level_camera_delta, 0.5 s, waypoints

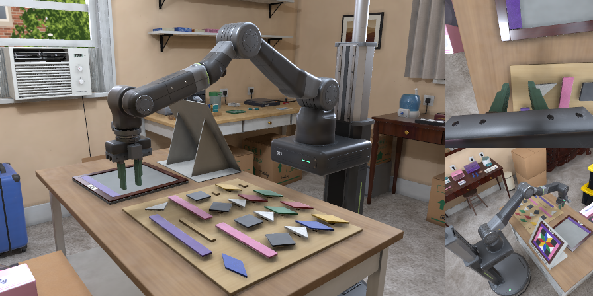R -247 344 961, 0 100 1, 76 0 65, 33. Base. Camera 428, 0 25 97, 100 0 0

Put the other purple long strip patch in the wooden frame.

R625510355500504500500 B500500500
